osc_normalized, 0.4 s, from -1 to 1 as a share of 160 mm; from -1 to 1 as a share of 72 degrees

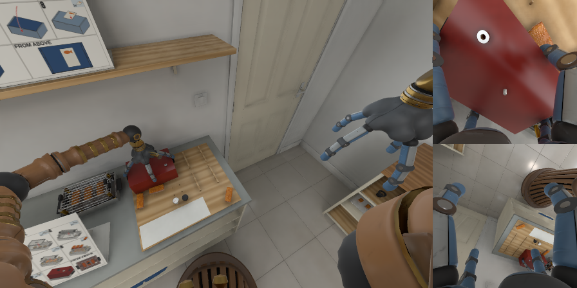R 355 -481 529, 0 0 -100, 0 100 0, 195, tips 0 -110 179, 109 0 179, 0 109 179, -109 0 179. L 692 319 93, 0 0 -100, -94 -34 0, 174, tips 0 98 180, 142 0 161, 0 -96 179, -142 0 161. Base. Camera 113 -11 906, 66 -8 -75, -12 -99 0

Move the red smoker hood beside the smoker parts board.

[-0.002, 0.007, 0.003, 0.000, 0.000, 0.000, -1.00, 0.000, 0.000, 0.000, 0.000, 0.000, 0.000, 0.000, 0.000, 0.000, 0.000, 0.000, 0.000, 0.044, -0.230, 0.251, 0.000, 0.000, 0.000, -0.63, 0.000, 0.000, 0.000, -0.012, 0.000, 0.008, 0.000, 0.000, 0.000, 0.000, 0.000, 0.000, 0.000, 0.000, 0.000]
